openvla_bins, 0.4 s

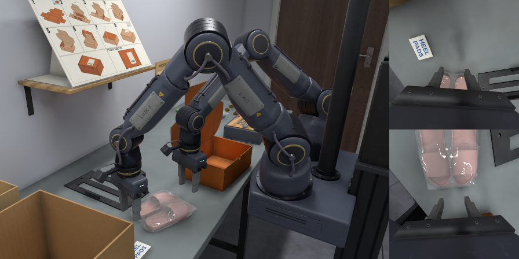R -20 177 1060, -3 93 36, -69 -29 67, 50. L -178 227 916, -3 93 36, -69 -29 67, 50. Base. Camera 613, 3 -93 -37

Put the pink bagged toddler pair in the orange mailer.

128 134 128 128 130 128 116 127 133 130 128 130 128 116 128 128 128
